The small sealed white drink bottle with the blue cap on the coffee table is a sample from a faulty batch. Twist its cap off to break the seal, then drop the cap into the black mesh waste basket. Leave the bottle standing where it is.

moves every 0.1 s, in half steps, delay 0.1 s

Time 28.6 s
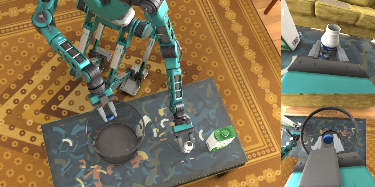C567 R478858375535572440415497447044e409811461 L572932360528532410404500471056e546869467

L499500502
hold
R499496502500500500522 L499500504500500500516
R495484513 L493496519
R488470528501500498519e459490507 L487488536500500500520
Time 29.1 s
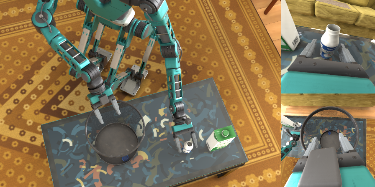C567 R478857375535572440415497447079e407809461 L572932360528532410404500471077e545870470

R482462538 L485478548e468520573
R480458544 L483468553
R483460543502500501500 L487458550
R484464539 L489452543
R487470531 L491456531
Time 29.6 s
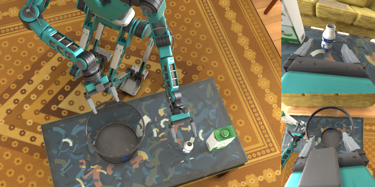C567 R473847386535572441415498447094e395804464 L568923374528533410404500471094e532875489

R489476524 L493462521
R496488511 L497478509
R499498504
hold
R500500500
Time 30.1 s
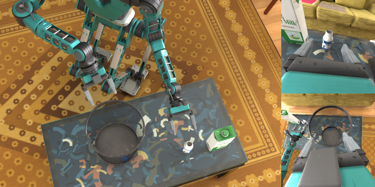C567 R471842390535572441415498447094e392802465 L567917378528532410404500471094e526876493

hold
hold
hold
hold
hold
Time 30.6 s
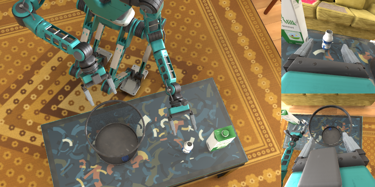C567 R472842390535573441415498447094e392802465 L566917378528532410404500471094e526876493

hold
hold
hold
hold
hold
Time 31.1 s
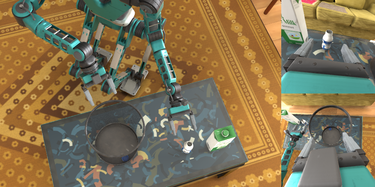C567 R472842390535573441415498447094e392802465 L566917378528532410404500471094e526876493

done
